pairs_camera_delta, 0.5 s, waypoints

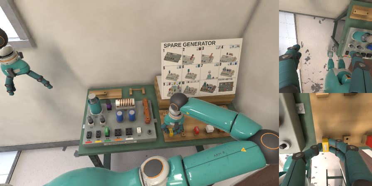R 156 189 830, 1 66 75, 100 -7 4, 11, tips 0 -14 144, 12 14 146, -12 14 146. L -457 -20 704, 1 66 75, 99 -13 10, 126, tips 0 75 145, 12 -74 147, -12 -74 147. Base. Camera 1621, -1 -66 -75

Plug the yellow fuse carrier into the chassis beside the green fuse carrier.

R: position x=-5 y=-15 z=-18 grip=-11 thumb thumb_x=+0 thumb_y=+30 thumb_z=-18 index index_x=+0 index_y=-25 index_z=-12 middle middle_x=+0 middle_y=-24 middle_z=-12 | L: position x=+0 y=+0 z=+0 | base forward=+0 left=+0 turn_left=+0.0
